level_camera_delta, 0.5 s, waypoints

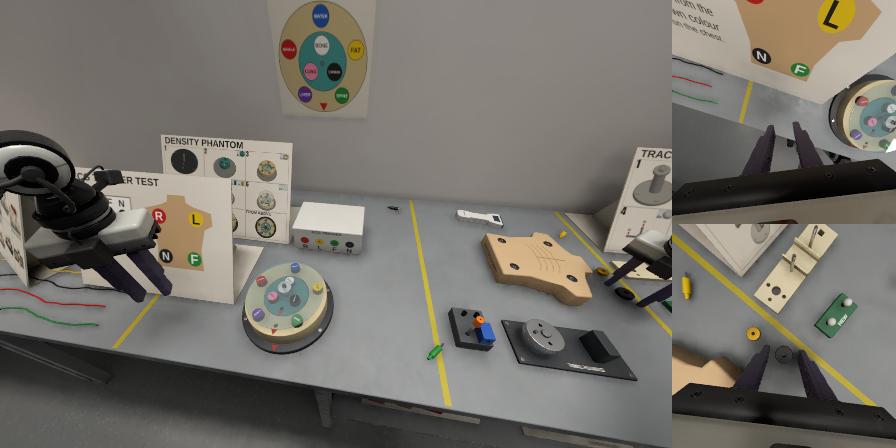R 725 492 308, 22 97 10, 40 0 -92, 52. L -348 374 236, 0 100 0, 95 0 32, 33. Base. Head 0 41. Camera 512, 0 66 75, 100 0 0

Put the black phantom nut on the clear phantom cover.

R500499500500500500466 L500500500 B500500500 E499501
